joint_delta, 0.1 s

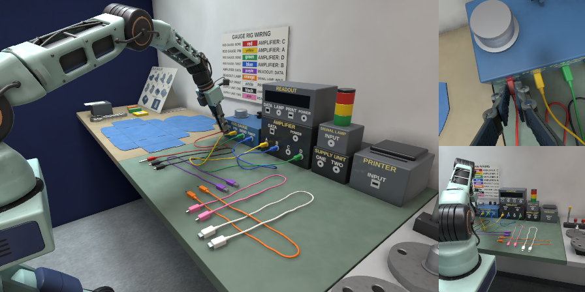R joints -20 63 16 50 -32 49 43, 742 305 61, 40 0 -91, -1 -100 -1, 12. Torso joints 304. Base. Camera 131 -537 355, 54 77 -35, 81 -58 -3

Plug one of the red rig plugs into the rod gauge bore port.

R500498499504500498501516 B500500500
